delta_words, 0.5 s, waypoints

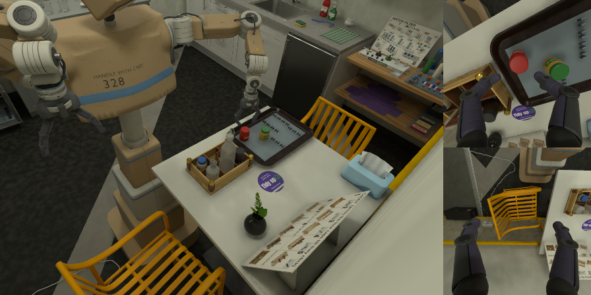R -363 541 530, 0 100 0, 77 0 64, 126, tips 0 -74 146, 0 74 147. L 177 866 1022, 0 100 0, 94 1 34, 59, tips 0 38 146, 0 -37 146. Base. Camera 1947, 5 72 69, 100 -6 0

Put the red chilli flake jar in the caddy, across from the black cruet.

R near 1i500500500 L right 3 down 55 away 4 cw 1 open 1t500500500i500500500 B500500500
